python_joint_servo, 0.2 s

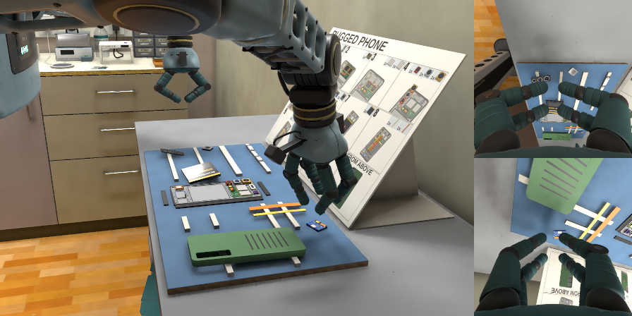R joints 102 41 -119 93 -87 57 118, 547 -177 79, 20 10 -98, -39 92 2, 17, tips 18 -17 131, 19 17 131, -19 17 131, -19 -16 131. L joints 60 78 -64 122 -89 82 42, 393 271 115, 0 -20 -98, 100 1 0, 12, tips 19 14 109, 19 -14 109, -19 -14 109, -19 14 109. Torso joints 758. Base. Camera 264 -749 384, 23 90 -36, 97 -24 2
right.servo_j([1.783, 0.713, -2.073, 1.630, -1.518, 0.995, 2.061])
right.gripper.move(0.017)
right.move_thumb(0.018, -0.017, 0.131)
right.move_index(0.019, 0.017, 0.131)
right.move_middle(-0.019, 0.017, 0.131)
right.move_ring(-0.019, -0.016, 0.131)
left.servo_j([1.043, 1.361, -1.117, 2.130, -1.548, 1.437, 0.740])
left.gripper.move(0.012)
left.move_thumb(0.019, 0.014, 0.109)
left.move_index(0.019, -0.014, 0.109)
left.move_middle(-0.019, -0.014, 0.109)
left.move_ring(-0.019, 0.014, 0.109)
torso.move(0.758)
base.move(0.000, 0.000, 0.000)

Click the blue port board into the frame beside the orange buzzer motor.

right.servo_j([1.722, 0.590, -2.066, 1.497, -1.514, 0.950, 2.092])
right.gripper.move(0.018)
right.move_ring(-0.019, -0.017, 0.131)
left.servo_j([1.036, 1.407, -1.108, 2.091, -1.525, 1.435, 0.660])
